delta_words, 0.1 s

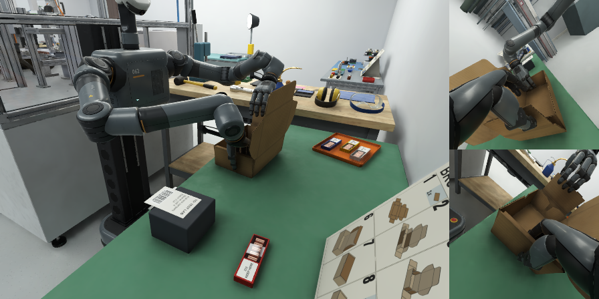R 52 424 738, 1 100 0, 44 0 90, 3, tips 17 38 123, 25 58 125, 6 56 124, -13 53 120. L 137 301 949, -11 96 -27, 35 29 89, 61, tips 16 -7 124, 27 -85 125, 6 -85 124, -16 -85 121. Base. Camera 1275, 1 44 90, 100 -3 0

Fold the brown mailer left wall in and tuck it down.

R down 2 tipaway 0 close 3t503532484i498479490m500494497r500496498 L left 21 down 1 near 41 tipaway 3 cw 9 tipright 2 close 1t500498500i500500500m500500500r500500500 B500500500
